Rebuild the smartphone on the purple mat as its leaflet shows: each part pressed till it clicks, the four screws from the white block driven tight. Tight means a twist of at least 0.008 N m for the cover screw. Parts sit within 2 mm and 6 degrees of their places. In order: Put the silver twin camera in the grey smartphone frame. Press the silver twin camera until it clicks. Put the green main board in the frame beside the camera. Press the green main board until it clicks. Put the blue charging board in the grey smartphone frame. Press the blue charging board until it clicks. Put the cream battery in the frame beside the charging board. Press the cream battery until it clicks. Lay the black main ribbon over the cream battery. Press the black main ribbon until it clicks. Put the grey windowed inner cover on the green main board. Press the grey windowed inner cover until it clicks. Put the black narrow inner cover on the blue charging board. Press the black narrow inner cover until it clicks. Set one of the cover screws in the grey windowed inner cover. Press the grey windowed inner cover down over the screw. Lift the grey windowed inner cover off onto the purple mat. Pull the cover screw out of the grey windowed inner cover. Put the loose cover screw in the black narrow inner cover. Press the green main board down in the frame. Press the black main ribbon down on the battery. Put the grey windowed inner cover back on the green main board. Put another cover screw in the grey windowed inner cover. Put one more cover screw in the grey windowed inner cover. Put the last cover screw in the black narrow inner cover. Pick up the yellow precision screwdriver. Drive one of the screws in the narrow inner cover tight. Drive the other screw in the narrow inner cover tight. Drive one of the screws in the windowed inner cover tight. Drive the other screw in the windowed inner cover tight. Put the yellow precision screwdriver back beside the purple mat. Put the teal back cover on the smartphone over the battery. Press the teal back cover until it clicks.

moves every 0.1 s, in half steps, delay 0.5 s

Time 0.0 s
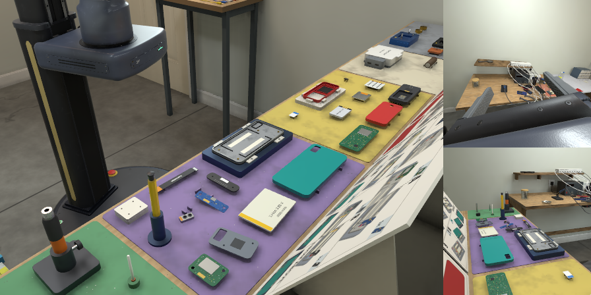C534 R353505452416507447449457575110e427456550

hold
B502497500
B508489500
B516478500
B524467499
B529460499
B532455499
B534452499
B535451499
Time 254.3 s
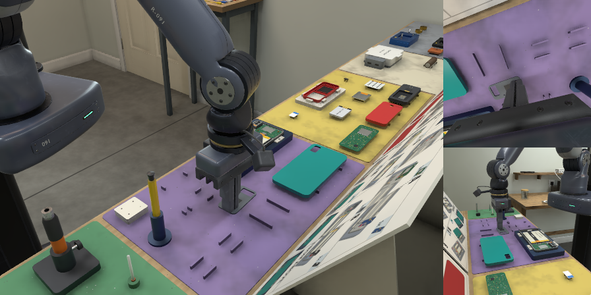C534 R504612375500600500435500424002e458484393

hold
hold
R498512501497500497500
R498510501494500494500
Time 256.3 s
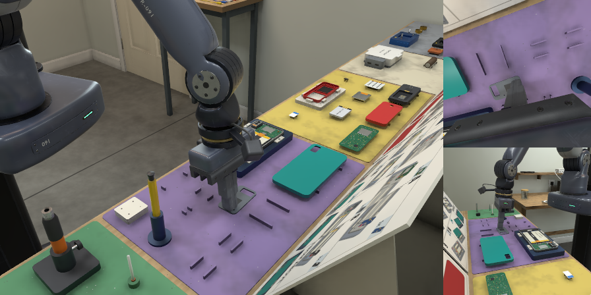C534 R504612375509599492434500425000e457481395

R499512498495500491500
R499512498496500493500
hold
hold
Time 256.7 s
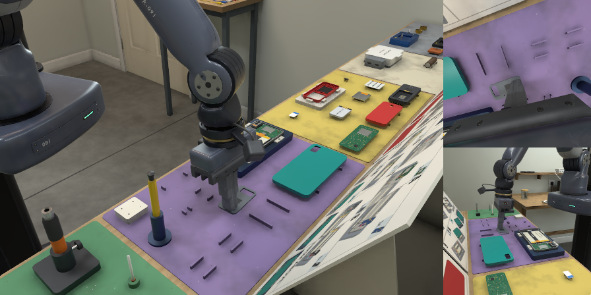C534 R504612375508599492434500425000e457481395

hold
hold
R499510498
R499508498
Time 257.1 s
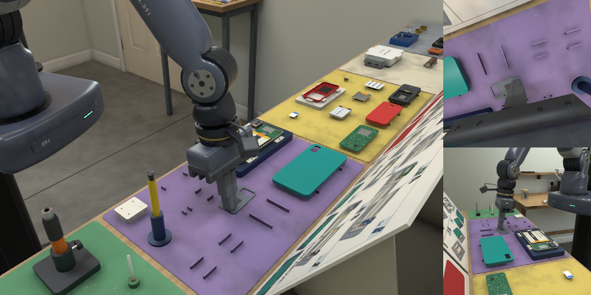C534 R504611375513599489434500424000e456481395

R499504498
R499502498
hold
hold
R498500501500500500500
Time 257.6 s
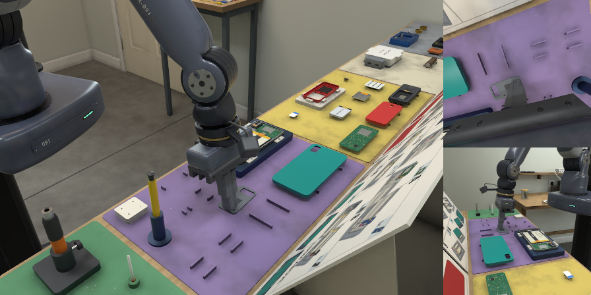C534 R504611375512599490434500424000e456481396

hold
hold
hold
R498498501
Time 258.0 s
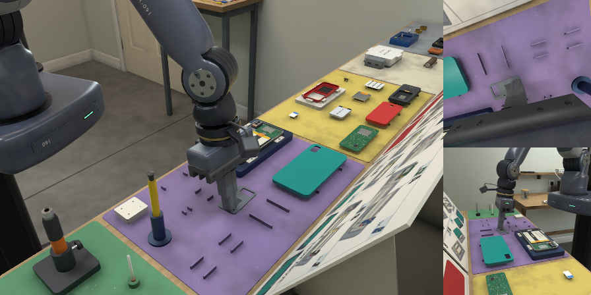C534 R504611375512599490434500424000e456481396

hold
hold
hold
hold
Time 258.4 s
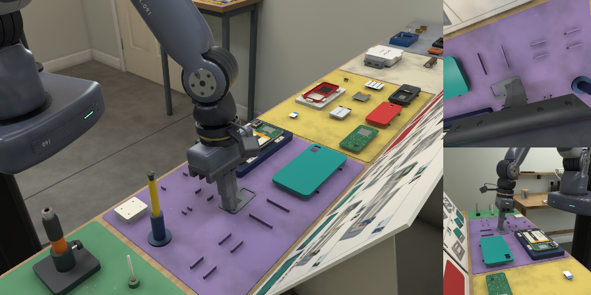C534 R504611375512599490434500424000e456481396

R499500498500500500514
R499500498500500500509
hold
hold
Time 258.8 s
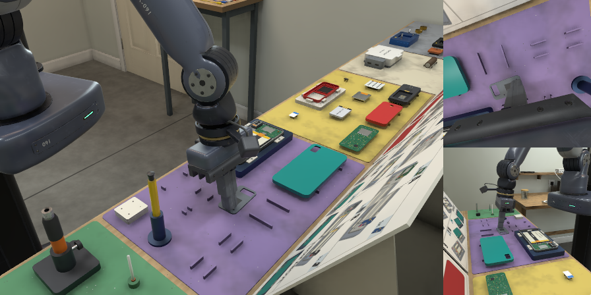C534 R504611375512599490434500424000e456480396

hold
hold
hold
hold
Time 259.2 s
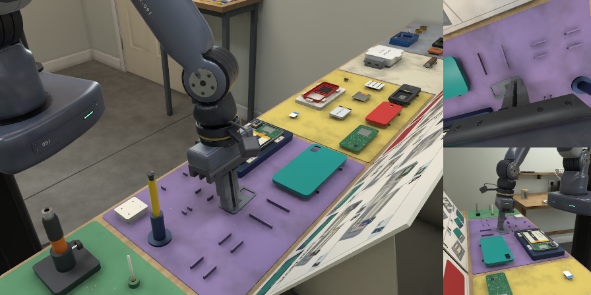C534 R504611375512599490434500424008e456481396

hold
hold
hold
hold
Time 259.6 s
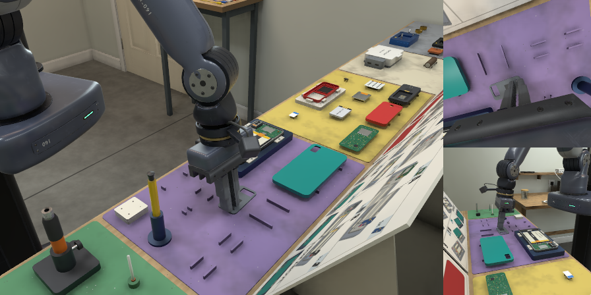C534 R504611375512599490434500424008e456481396

hold
hold
hold
hold
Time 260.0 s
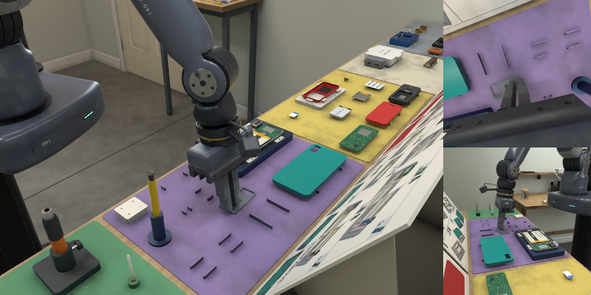C534 R504611375512599490434500424008e456481396

hold
hold
hold
hold
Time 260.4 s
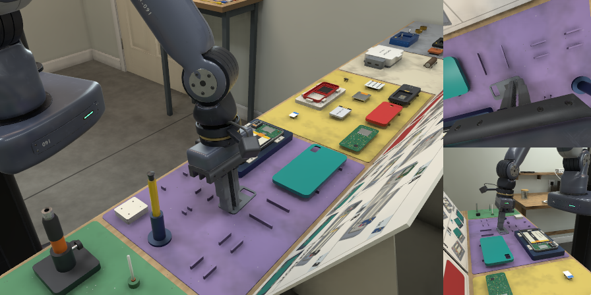C534 R504611375512599490434500424008e456481396

hold
hold
hold
hold
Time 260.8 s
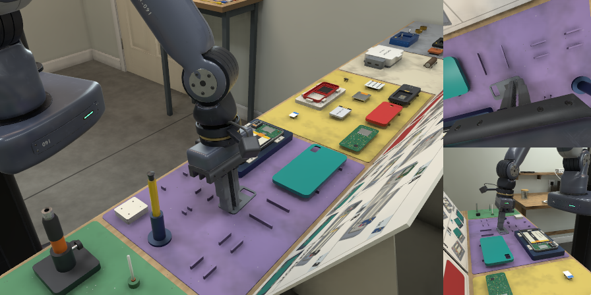C534 R504611375512599490434500424008e456481396

hold
hold
hold
hold
